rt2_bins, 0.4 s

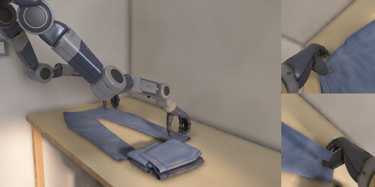R 672 -224 26, 0 0 -100, 100 0 0, 47, tips 15 16 124, 21 78 126, 4 78 125, -12 79 122, -27 81 110. L 647 279 25, 0 -1 -100, -100 0 0, 47, tips 15 -16 124, 21 -78 125, 4 -78 125, -12 -78 122, -28 -81 110. Base. Camera -256 -1179 533, 59 77 -24, 80 -60 1

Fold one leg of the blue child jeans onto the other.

0 128 128 125 128 128 128 130 128 128 128 128 128 128 128 128 128 128 128 128 128 128 128 128 128 123 128 128 128 130 128 128 128 128 128 128 128 128 128 128 128 128 128 128 128 128 128 128
